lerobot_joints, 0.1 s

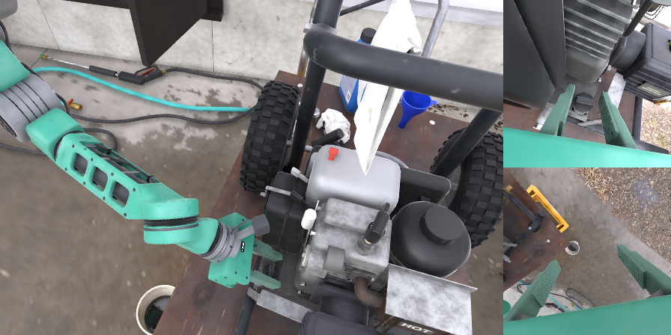R joints -23 2 93 22 111 159 134, 475 -35 921, 0 0 -100, 0 -100 0, 104. L joints 2 -44 75 67 134 68 -161, 529 350 755, 62 41 -67, 56 -83 0, 42. Torso joints 156. Base. Camera 625 111 1447, -34 46 -82, 76 65 5
{"right_j1.pos": -22.9, "right_j2.pos": 1.6, "right_j3.pos": 93.4, "right_j4.pos": 21.7, "right_j5.pos": 110.6, "right_j6.pos": 158.8, "right_j7.pos": 133.5, "right_grip.pos": 100, "left_j1.pos": 2.3, "left_j2.pos": -44.1, "left_j3.pos": 74.7, "left_j4.pos": 67.5, "left_j5.pos": 134.2, "left_j6.pos": 67.9, "left_j7.pos": -160.7, "left_grip.pos": 40, "t1.pos": 155.7, "forward.pos": 0.0, "left.pos": 0.0, "turn_left.pos": 0.0}

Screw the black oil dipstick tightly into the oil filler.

{"right_j1.pos": -22.9, "right_j2.pos": 1.7, "right_j3.pos": 93.3, "right_j4.pos": 21.6, "right_j5.pos": 110.6, "right_j6.pos": 158.7, "right_j7.pos": 133.5, "right_grip.pos": 100, "left_j1.pos": -1.2, "left_j2.pos": -39.1, "left_j3.pos": 73.9, "left_j4.pos": 63.3, "left_j5.pos": 123.0, "left_j6.pos": 76.6, "left_j7.pos": -150.5, "left_grip.pos": 40, "t1.pos": 155.7, "forward.pos": 0.0, "left.pos": 0.1, "turn_left.pos": 0.0}
